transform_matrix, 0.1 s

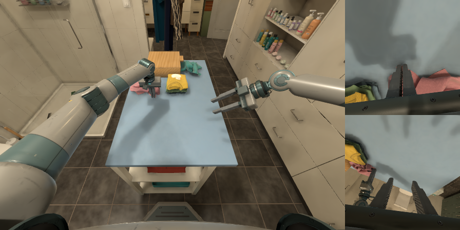R 573 -205 179, 18 71 -68, -97 0 -26, 50. L 831 133 15, 23 0 -97, 0 100 0, 3. Base. Head 0 50. Camera 133 -2 639, 64 0 -77, 0 -100 0
right matrix: 0.188 -0.965 0.182 0.573 -0.705 -0.004 0.709 -0.205 -0.684 -0.262 -0.681 0.179; gripper: 0.050
left matrix: -0.974 0.000 0.225 0.831 0.000 1.000 -0.001 0.133 -0.225 -0.001 -0.974 0.015; gripper: 0.003
base: 0.000 0.000 0.000
head: 0.000 0.872

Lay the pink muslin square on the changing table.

left matrix: -0.975 0.000 0.224 0.831 0.000 1.000 0.000 0.134 -0.224 0.000 -0.975 0.012; gripper: 0.000
head: -0.002 0.871
